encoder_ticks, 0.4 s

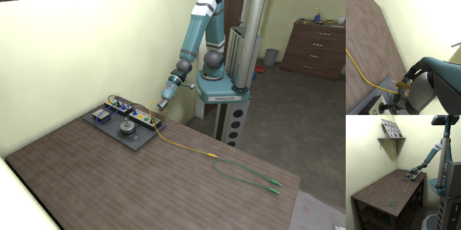R joints -47 5 144 -26 -26, 368 333 141, 44 9 -89, 35 90 26, 1, tips 18 34 106, 19 56 108, 7 45 63. Torso joints 622. Base. Camera 327 1087 667, -2 -80 -60, -100 3 -2
1509,2109,3689,1754,1747,1,18,34,106,19,56,108,7,45,63,622,0,0,2048

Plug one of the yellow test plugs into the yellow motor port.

1635,2172,3630,1720,1475,0,19,43,102,21,47,103,7,45,63,622,0,0,2048
